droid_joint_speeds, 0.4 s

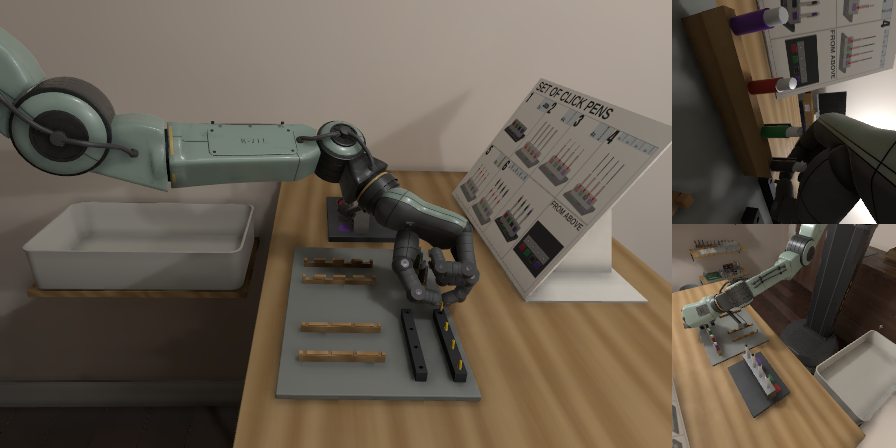R joints -6 37 50 -56 -59 18, 805 -102 857, -4 -71 -70, 99 -14 8, 0, tips 22 47 129, 25 64 131, 8 52 87, -14 49 77. Torso joints 662. Camera 544 -578 1225, 20 88 -43, 98 -21 3

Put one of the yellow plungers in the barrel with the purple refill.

[0.00, -0.03, 0.28, 0.11, -0.15, -0.23, 1.00, 0.000, 0.000, 0.000, 0.000, 0.000, 0.000, 0.000, 0.000, -0.003, 0.000, 0.001, -0.003, 0.000]
